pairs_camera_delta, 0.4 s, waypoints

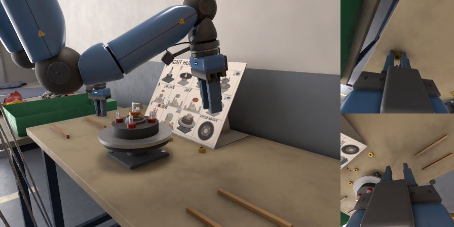R 102 -20 650, 17 94 30, 27 25 -93, 34. L -328 0 1270, 2 96 27, 91 9 -41, 20. Base. Camera 341, -2 -96 -26

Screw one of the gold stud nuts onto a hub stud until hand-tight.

R: position x=+0 y=+0 z=+0 | L: position x=+12 y=-27 z=-40 rotation rx=-0.1 ry=-5.3 rz=-1.5 grip=-20 | base forward=+0 left=+0 turn_left=+0.0
